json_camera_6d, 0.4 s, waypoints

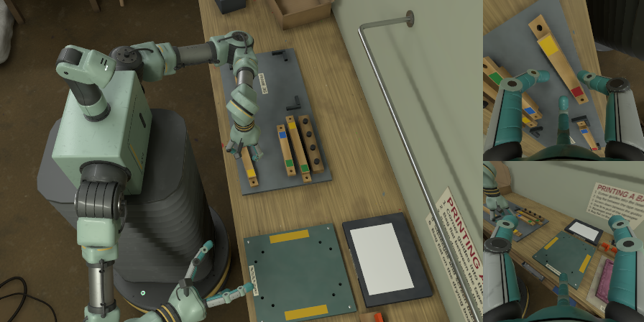R -34 268 1080, 76 -43 49, 54 84 -9, 142, tips 0 -82 147, 71 41 147, -71 41 147. L 19 -32 1508, 6 51 86, -96 26 -8, 50, tips 0 33 146, 29 -17 146, -29 -17 146. Base. Camera 1347, -6 -51 -86
{"right": {"position": [-0.034, 0.268, 1.080], "rotation": [0.373, -0.338, -0.864, 0.540, 0.837, -0.094], "gripper": 0.142, "thumb": [0.000, -0.082, 0.147], "index": [0.071, 0.041, 0.147], "middle": [-0.071, 0.041, 0.147]}, "left": {"position": [0.019, -0.032, 1.508], "rotation": [0.264, 0.820, -0.509, -0.962, 0.259, -0.083], "gripper": 0.050, "thumb": [0.000, 0.033, 0.146], "index": [0.029, -0.017, 0.146], "middle": [-0.029, -0.017, 0.146]}, "base": [0.000, 0.000, 0.000]}

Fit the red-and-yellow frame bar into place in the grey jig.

{"right": {"position": [-0.034, 0.269, 1.080], "rotation": [0.372, -0.338, -0.865, 0.540, 0.837, -0.095], "gripper": 0.142, "thumb": [0.000, -0.082, 0.147], "index": [0.071, 0.041, 0.147], "middle": [-0.071, 0.041, 0.147]}, "left": {"position": [0.022, -0.010, 1.545], "rotation": [0.256, 0.823, -0.507, -0.965, 0.250, -0.082], "gripper": 0.050, "thumb": [0.000, 0.033, 0.146], "index": [0.029, -0.017, 0.146], "middle": [-0.029, -0.017, 0.146]}, "base": [0.000, 0.000, 0.000]}
